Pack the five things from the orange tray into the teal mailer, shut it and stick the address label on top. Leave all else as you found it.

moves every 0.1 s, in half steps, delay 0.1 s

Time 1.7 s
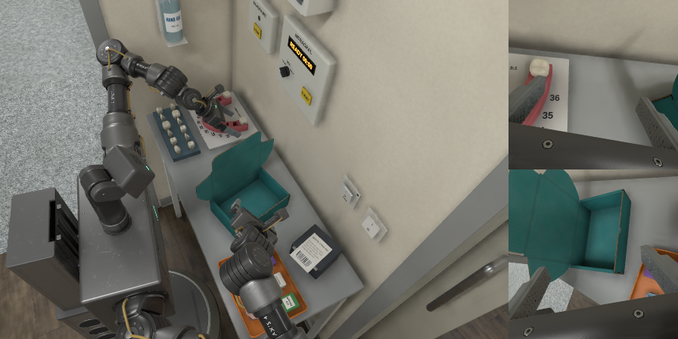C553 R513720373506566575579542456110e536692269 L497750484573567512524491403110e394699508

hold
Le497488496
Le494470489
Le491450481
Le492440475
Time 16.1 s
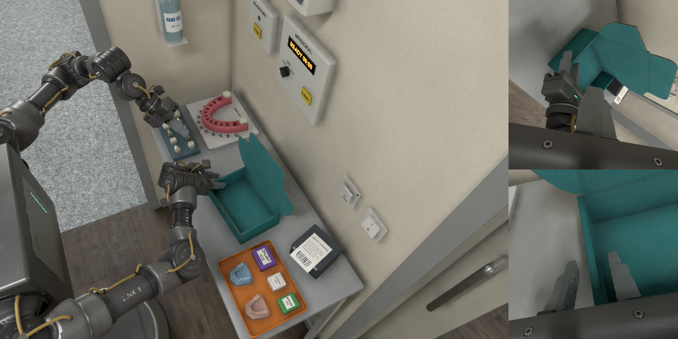C553 R486767433566564539552500414036e466728340 L459721445570569482567428483000e365697488

hold
R495474497
R495448493500500500520
R507428483501498496500
R527428467505498493500
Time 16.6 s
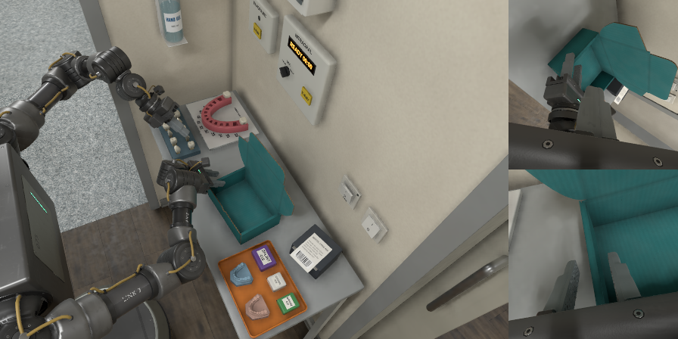C553 R485764432566564540552500414036e465728340 L459721445570569482567428483000e365697488

R557444450508496489500
R575468437508494487500
R585482426506494487500
R579488421504494489500
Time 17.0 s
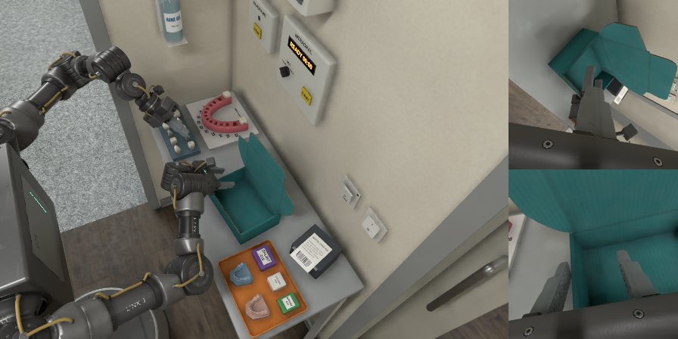C553 R495751424569558544554500416056e473729330 L459721445570569482567428483000e365697488

R570492416503494491500
R563498411e545500398
R556502406498498500500e527514405
R551508399496500503500e516522408
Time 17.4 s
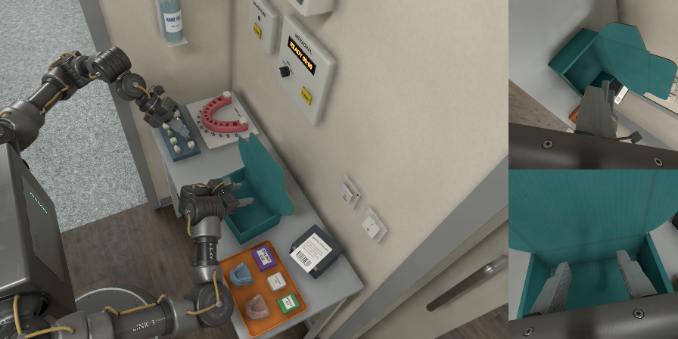C553 R509749407570552548557498418056e486726310 L459721445570569482567428483000e365697488

R544508396494500503500
R538512395493502505500
R532512394493504509500
R528514392493506509500e499512441
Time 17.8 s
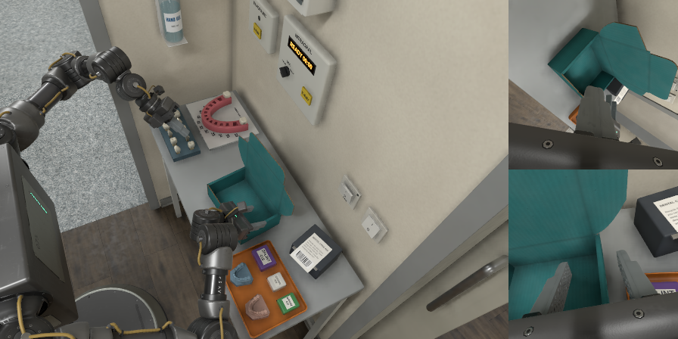C553 R518751386569556546558497418056e488731293 L459721445570569482567428483000e365697488

R521516391494508511500e522468432
R517516390494510513500e542420418
R512516385492512515500e545400412
R506518384492512515500e531406412
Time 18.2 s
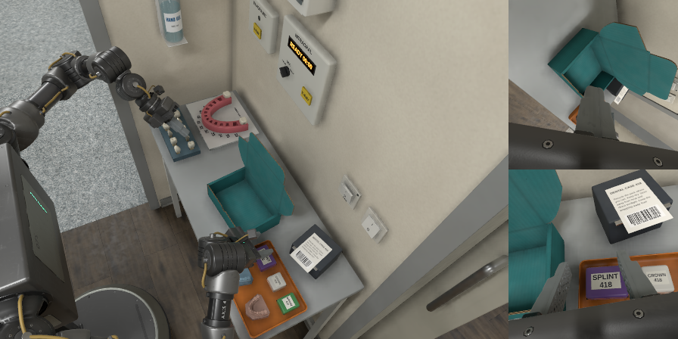C553 R522753368567561542555498416056e491727278 L459721445570569482567428483000e365697488

R500518387493512517500e517418414
R498518395493512517500e510422420
R499512415494510513500e504434435
R500510435496508511500e498454452
